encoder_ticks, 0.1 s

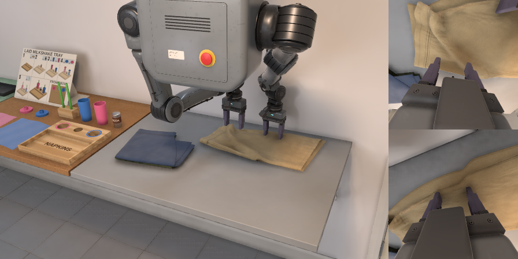R joints 62 -15 -145 17 -45 30 155, 556 -59 17, 0 0 -100, -13 -99 0, 62. L joints 6 -5 -14 90 -31 -97 38, 434 83 97, 0 0 -100, -12 -99 0, 61. Torso joints 666. Base. Camera -996 -504 887, 78 43 -46, 46 -89 -4
2752,1876,402,2238,1540,2385,3814,62,2111,1990,1889,3068,1698,942,2479,61,666,0,0,2048

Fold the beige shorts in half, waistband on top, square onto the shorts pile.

2749,1877,405,2239,1542,2380,3813,62,2097,1988,1823,3076,1718,942,2523,61,665,0,0,2048
